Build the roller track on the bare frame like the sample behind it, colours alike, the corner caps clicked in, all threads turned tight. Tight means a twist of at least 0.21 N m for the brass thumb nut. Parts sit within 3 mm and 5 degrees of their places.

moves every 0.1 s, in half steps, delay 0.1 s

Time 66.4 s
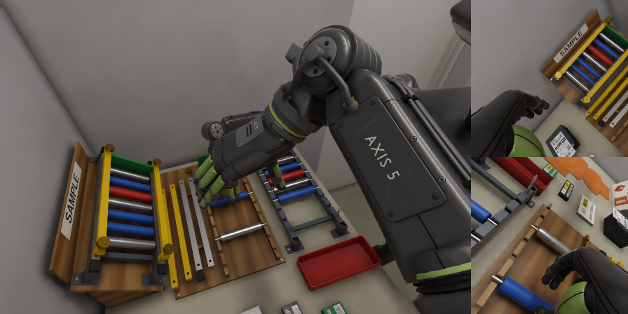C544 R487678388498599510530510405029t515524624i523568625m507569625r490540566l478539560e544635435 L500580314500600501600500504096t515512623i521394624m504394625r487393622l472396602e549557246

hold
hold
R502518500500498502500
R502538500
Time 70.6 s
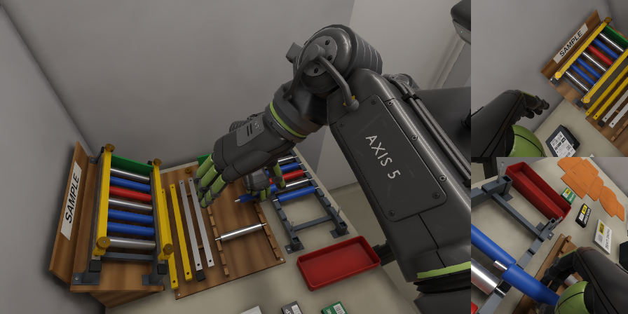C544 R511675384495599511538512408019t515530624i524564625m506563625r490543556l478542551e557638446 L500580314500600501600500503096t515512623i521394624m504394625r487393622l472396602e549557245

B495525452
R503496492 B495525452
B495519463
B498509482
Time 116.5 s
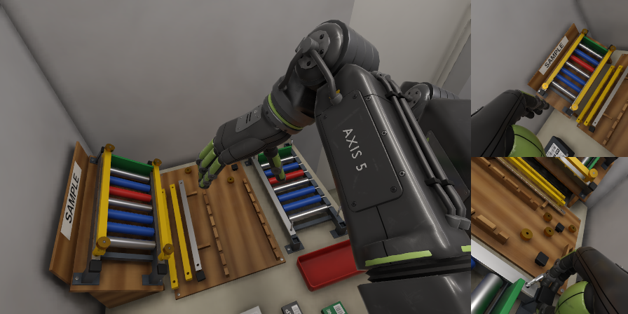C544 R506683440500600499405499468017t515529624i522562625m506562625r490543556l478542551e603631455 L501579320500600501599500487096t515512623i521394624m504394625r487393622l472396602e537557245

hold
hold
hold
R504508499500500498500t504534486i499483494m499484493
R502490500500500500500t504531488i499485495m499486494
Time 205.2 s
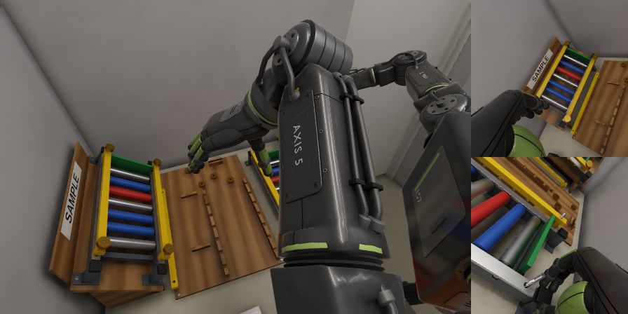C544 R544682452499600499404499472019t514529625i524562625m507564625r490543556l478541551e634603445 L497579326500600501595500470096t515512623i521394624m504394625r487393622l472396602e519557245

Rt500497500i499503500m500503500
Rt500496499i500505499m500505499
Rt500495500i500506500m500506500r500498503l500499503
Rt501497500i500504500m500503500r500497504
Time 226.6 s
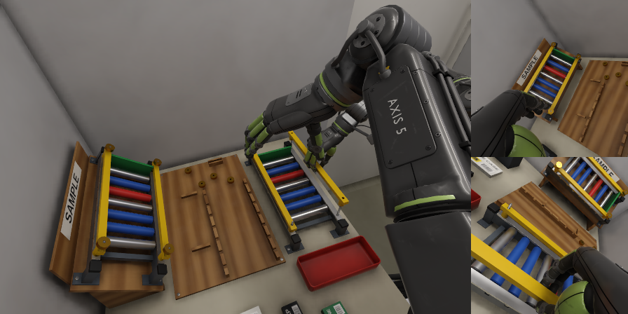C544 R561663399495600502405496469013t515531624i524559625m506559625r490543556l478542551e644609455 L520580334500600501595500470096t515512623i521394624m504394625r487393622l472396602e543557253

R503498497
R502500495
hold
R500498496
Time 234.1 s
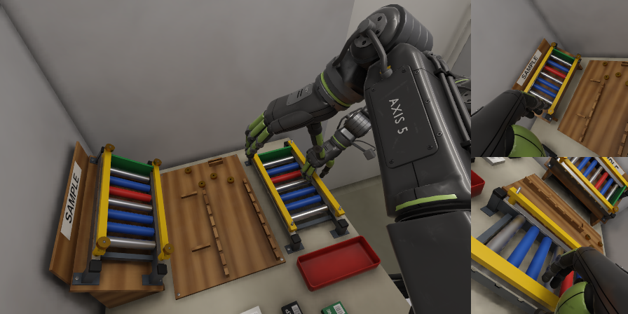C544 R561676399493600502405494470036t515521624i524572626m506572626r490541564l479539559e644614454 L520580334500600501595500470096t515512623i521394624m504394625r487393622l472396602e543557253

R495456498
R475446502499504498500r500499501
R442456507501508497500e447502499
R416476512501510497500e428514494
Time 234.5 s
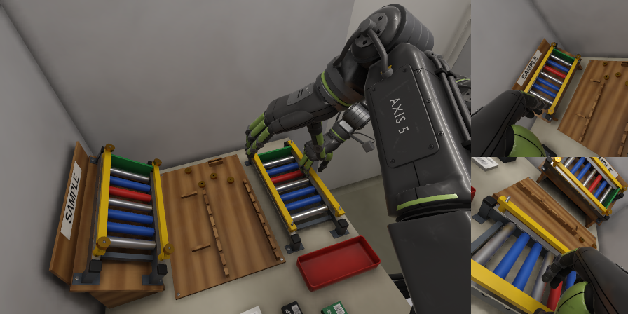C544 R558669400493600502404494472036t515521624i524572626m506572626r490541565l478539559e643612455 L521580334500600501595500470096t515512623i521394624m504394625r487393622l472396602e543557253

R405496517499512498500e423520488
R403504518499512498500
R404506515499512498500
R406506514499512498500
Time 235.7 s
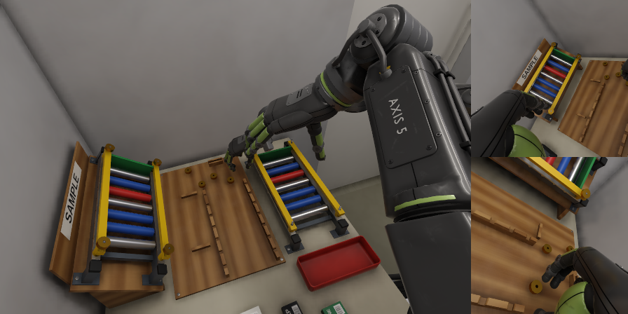C544 R496672411500600501400500497036t515521624i524572626m506572626r490540566l478539559e593620435 L520580334500600501595500470096t515512623i521394624m504394625r487393622l472396602e543557253

R460562509500510500500
R485556505
R499528503
hold
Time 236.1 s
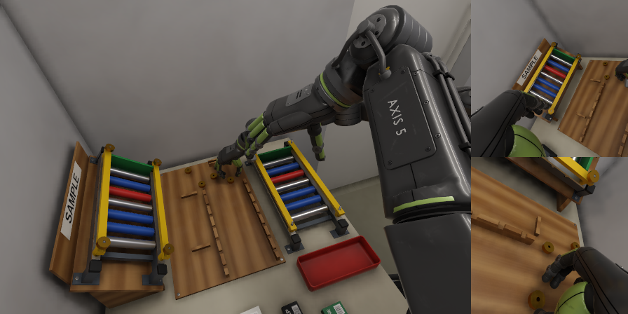C544 R485685412502600500400502503036t515521624i524572626m506572626r490540566l478539559e584624423 L520580334500600501595500470096t515512623i521394624m504394625r487393622l472396602e543557253

R503498501501502502500
hold
hold
R502512499
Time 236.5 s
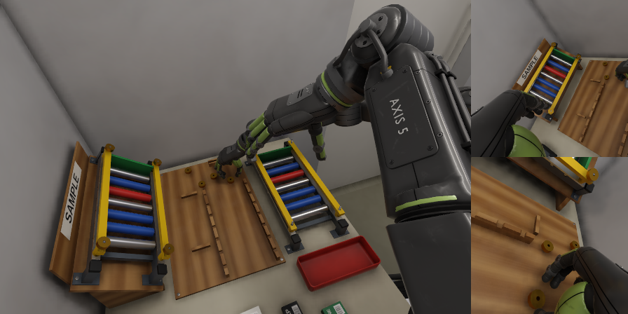C544 R485685413501600500400501504036t515521624i524572626m506572626r490540566l478539559e584624423 L520580334500600501595500470096t515512623i521394624m504394625r487393622l472396602e543557253

R502528499
R502532499
R503524501
R504512498
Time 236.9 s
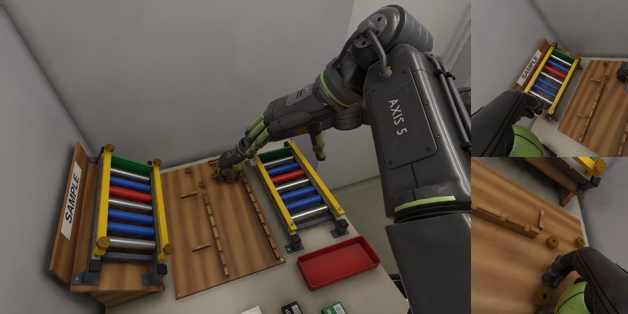C544 R485691413501600500400501504036t515521624i524572626m506572626r490540566l478539559e584626421 L520580334500600501595500470096t515512623i521394624m504394625r487393622l472396602e543557253

hold
hold
hold
Rt500507500i500493500m500493500
Rt501503500i500498500m500498500
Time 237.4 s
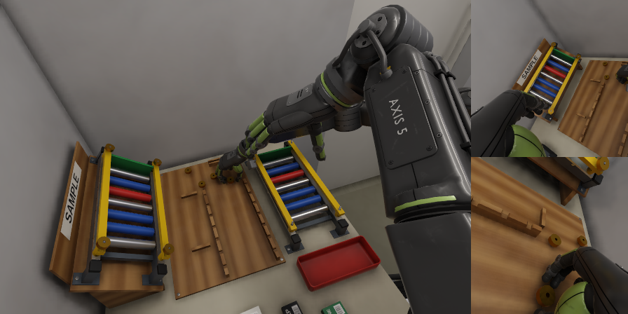C544 R485692413501600500400501504035t515521624i524572626m506572626r490540566l478539559e584627420 L520580334500600501595500470096t515512623i521394624m504394625r487393622l472396602e543557253

Rt501509498i500495499m500495498r500500499l500500499
Rt500505500i500494500m500494500r500500501l501500500
Rt500503500i500495500m500495500
Rt500496500i500495500m500502500r500500501l500500501
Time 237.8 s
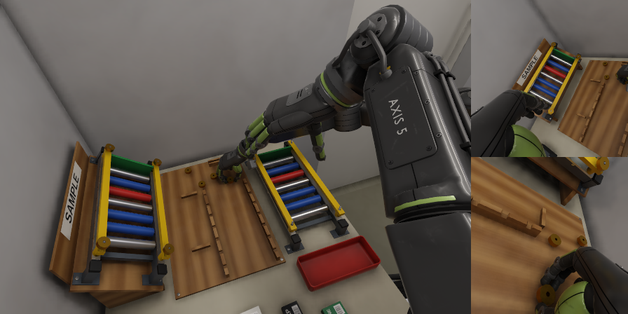C544 R485692413501600500400501504022t515528624i524565626m506565625r490540566l479539559e584627420 L520580334500600501595500470096t515512623i521394624m504394625r487393622l472396602e543557253

Rt500505499i500498499m500498499r500500499
Rt501514496i499495498m500494497r500500497l500500498
R502492499500498500500t501517495m500492497
R504466498500492500500t501512497m500495498r500500497l501501497
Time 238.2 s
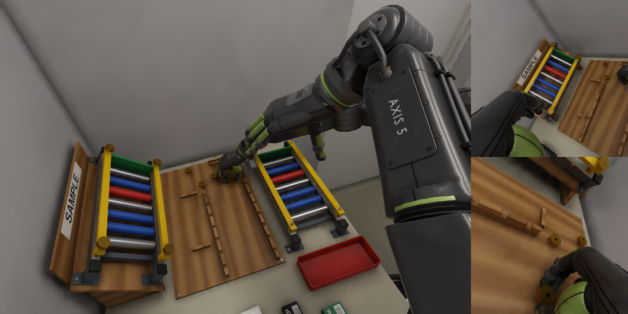C544 R485692413501600500400501504020t515528624i524563625m506565625r490540565l478539559e584627420 L520580334500600501595500470096t515512623i521394624m504394625r487393622l472396602e543557253

R509436496498484501500t501513497i499494499m500493498r500500497l501501497
R527420486500462500500i499494498r500500497
R545420474500440500500t501514496i499493498r500500497l500500498e525472544
R565436463500428500500t501516495i499492498m500491497r500500497l500500498e532480543
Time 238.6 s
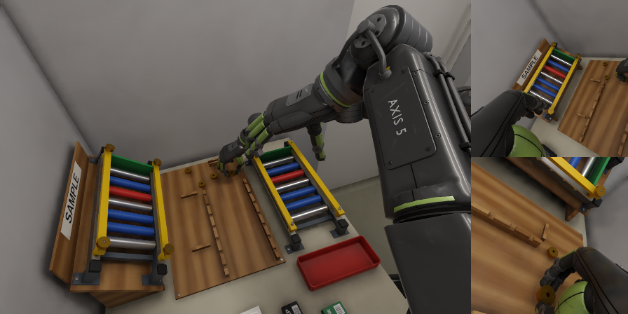C544 R489679411501600501402501482019t515530624i524563625m506565625r490540561l479540555e586624426 L520580334500600501595500470096t515512623i521394624m504394625r487393622l472396602e543557253

R579454455500424500500t502518494i499492497m500491496l500500498e536492537
R588470451499424498500t502519494i498491497m499490496r500501497l500501498
R589478449499424498500l500501498
R591484448497424499500
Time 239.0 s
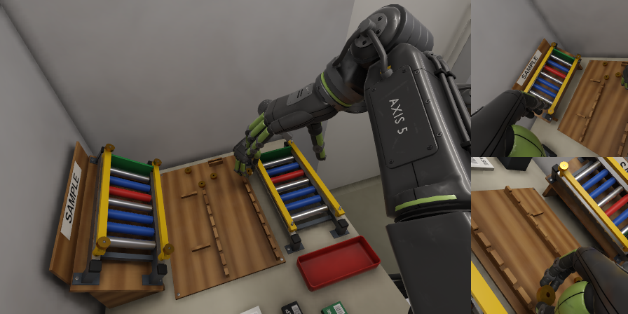C544 R503670403500600501421501438019t516530624i524563625m506564625r491540558l479540553e594621435 L520580334500600501595500470096t515512623i521394624m504394625r487393622l472396602e543557253

R591486448499424498500r499501499l500501499
R591486448499424498500
R591486448499424498500e502496504
R591486448499424498500t501519494r500502499l500500499
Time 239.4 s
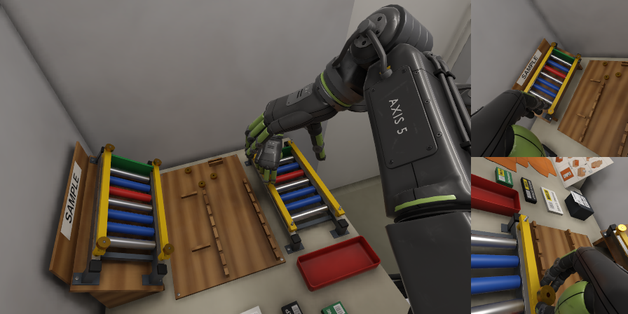C544 R525667391499600501474500403019t516530624i523563625m505564625r490541557l478542551e599622438 L520580334500600501595500470096t515512623i521394624m504394625r487393622l472396602e543557253

R591484448499426498500
R590486446499426498500
R591486448501426497500
R591486448501426497500
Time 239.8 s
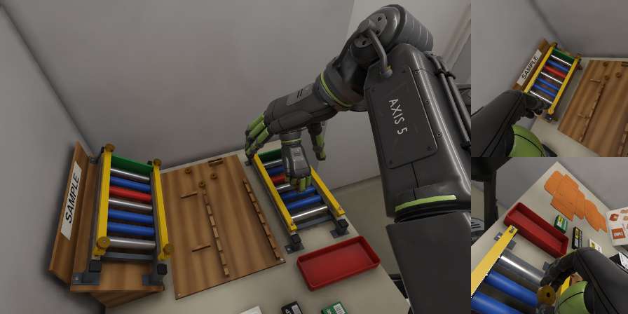C544 R544664380499600500530501405019t515530624i523563625m505564625r490543556l478542551e599622438 L520580334500600501595500470096t515512623i521394624m504394625r487393622l472396602e543557253

R590486446501424497500e474500481
R591488448501424497500e471500478
R587492449499428498500e471504473
R568518460499436498500
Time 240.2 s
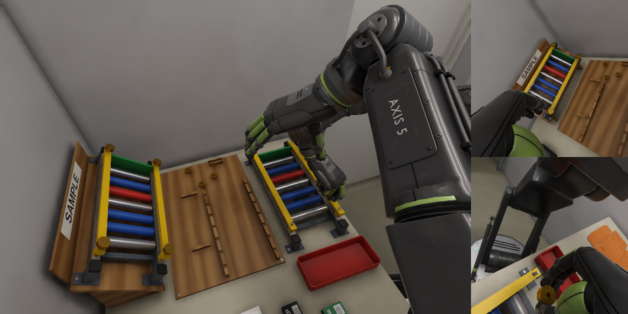C544 R564661369499600500576501435019t515530624i523563625m505564625r490543556l478542551e595622435 L520580334500600501595500470096t515512623i521394624m504394625r487393622l472396602e543557253

R547540473501448497500e477514471
R525532487501470497500e484506483
R508508494
R502498499500498500500
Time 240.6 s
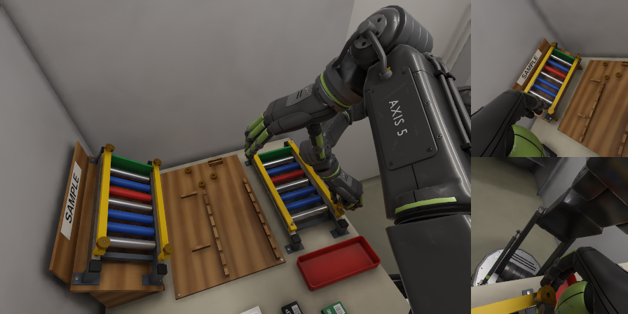C544 R572667365500600500593500462019t515530624i523563625m505564625r490543556l478542551e591624430 L520580334500600501595500470096t515512623i521394624m504394625r487393622l472396602e543557253

hold
hold
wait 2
R502500499
Rt500519494i499492498
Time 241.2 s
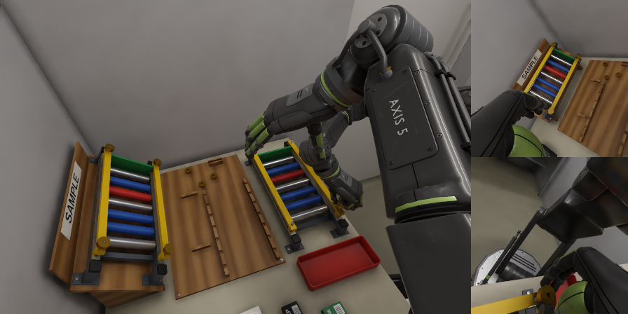C544 R572667365500600500593500463019t515530624i523563625m505564625r490543556l478542551e590624430 L520580334500600501595500470096t515512623i521394624m504394625r487393622l472396602e543557253

hold
hold
R503500501498500501500
R503504503
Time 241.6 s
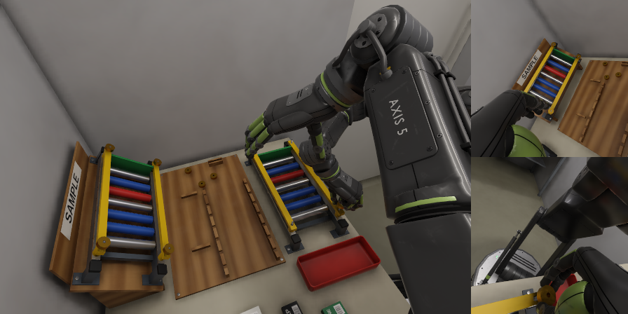C544 R572667365500600500593500463019t515530624i523563625m505564625r490543556l478542551e590624430 L520580334500600501595500470096t515512623i521394624m504394625r487393622l472396602e543557253

R503508503
R503510501
R502508499
hold
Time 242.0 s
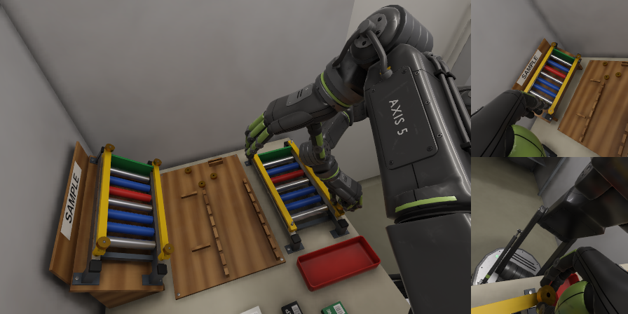C544 R572669365500600500593500463019t515530624i523563625m505564625r490543556l478542551e591625430 L520580334500600501595500470096t515512623i521394624m504394625r487393622l472396602e543557253

hold
hold
R502502499
R502508499500502500500
R503508501500512500500
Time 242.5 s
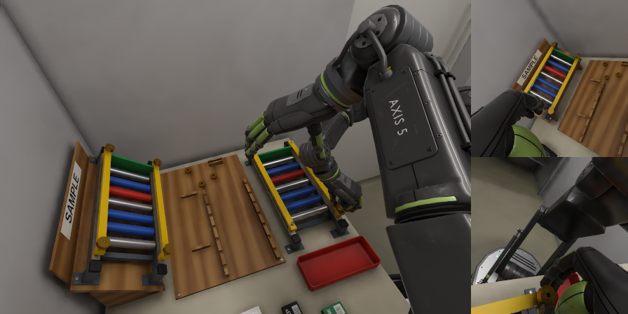C544 R572670365500600499593500463019t515530624i523563625m505564625r490543556l478542551e591626430 L520580334500600501595500470096t515512623i521394624m504394625r487393622l472396602e543557253

R503504501500526500500
R504502498501554502500
R504500498501580502500
R504500500498590501500
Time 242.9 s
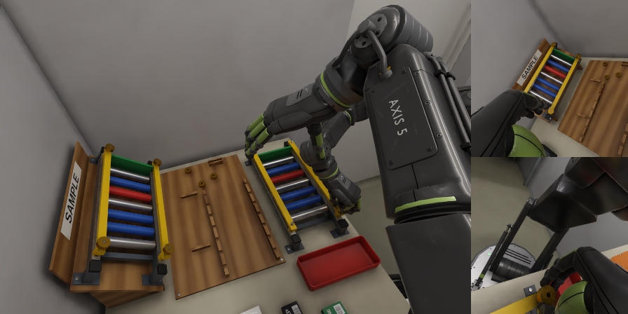C544 R572671365500600500582500443019t514530624i523563625m505564625r490543556l478542551e596627434 L520580334500600501595500470096t515512623i521394624m504394625r487393622l472396602e543557253

R504502498498592501500e575496548
R504500498500594500500
R502500499500594500500
R502502499500592500500
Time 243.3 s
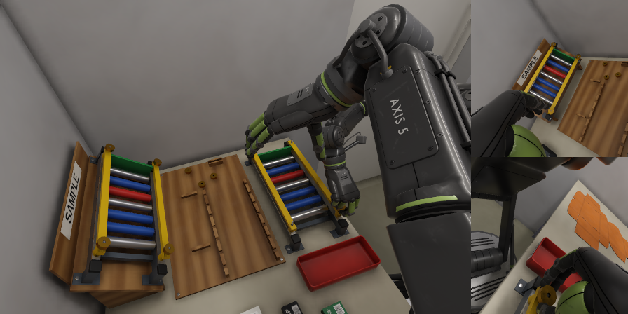C544 R573671365499600500527500404019t514530624i523563625m505565625r490543556l478542551e612627444 L521580334500600501595500470096t515512623i521394624m504394625r487393622l472396602e543557253

R502500499500590500500
R502500499500580500500t503519494m500489496
R502500499500566500500
R502500499501540502500
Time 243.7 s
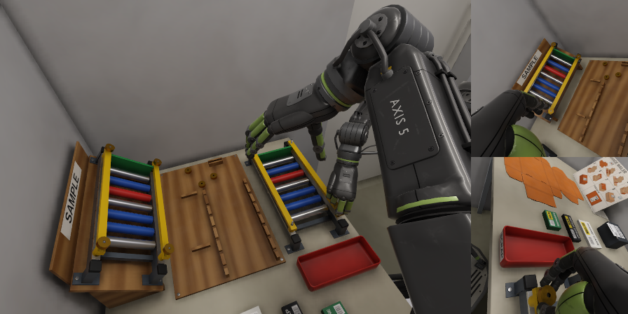C544 R573671364500600500462500407019t514530624i523563625m506565625r490543556l478542551e624626448 L520580334500600501595500470096t515512623i521394624m504394625r487393622l472396602e543557253

hold
hold
R502500499500500500500
Rt502514496i499494499m500492497
Rt501505499i500498500m500497499
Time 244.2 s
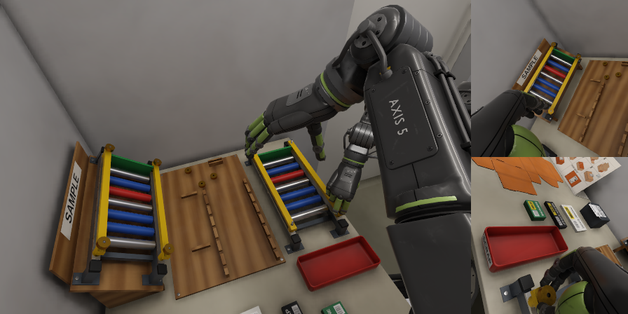C544 R573671364499600500446500416019t514530624i523563625m506565625r490543556l478542551e626627448 L520580334500600501595500470096t515512623i521394624m504394625r487393622l472396602e543557254

Rt500499500i500501500m500501500
Rt500497500i500503500m500503500
Rt500495500i500505500m500505500
Rt501493500i500508500m500507500r500498504l500499504
R502498499t501495500m500504500l500499503
Ri500503500r500498507l501498505
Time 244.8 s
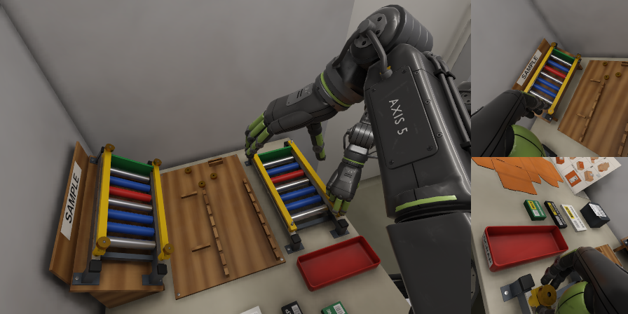C544 R573672365499600500446500416030t514525624i524569626m506571625r490543557l478541551e626627448 L520580334500600501595500470096t515512623i521394624m504394625r487393622l472396602e543557254

Rr500500504l501499502
Rr500500504l501498503
R500494500r500500502l501499503
R495474504500502500500r500500502
